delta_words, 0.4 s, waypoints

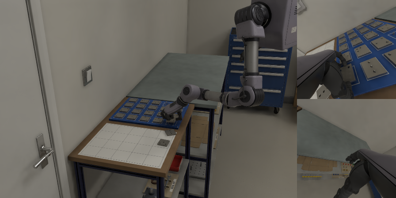R 683 613 2034, 0 100 0, -68 0 74, 96, tips 15 -12 123, 26 105 124, 5 106 125, -16 106 122, -40 102 103. L 112 783 1502, 5 99 15, 99 -3 -13, 28, tips 14 -17 108, 24 -76 109, 5 -45 62, -12 -43 56, -28 -40 51. Base. Camera 809, -1 40 92, 100 2 0

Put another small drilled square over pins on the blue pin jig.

R right 0 L down 9 close 15t502488497i499513496m500500501r500500500l500501501 B500500500
